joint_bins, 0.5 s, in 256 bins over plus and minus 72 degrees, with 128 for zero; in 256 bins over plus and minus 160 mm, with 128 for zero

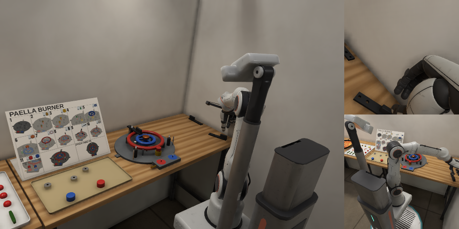R joints 38 -1 115 -51 33 49, 492 -415 90, 9 -17 -98, 43 -88 19, 22, tips 21 45 177, 33 88 178, 9 88 178, -14 57 94, -31 55 85. Torso joints 301. Base. Camera -480 796 760, 72 -57 -39, -58 -81 12

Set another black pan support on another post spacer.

128 129 130 123 126 135 41 128 128 128 128 128 128 128 128 128 128 128 128 128 128 128 128 128 128 128
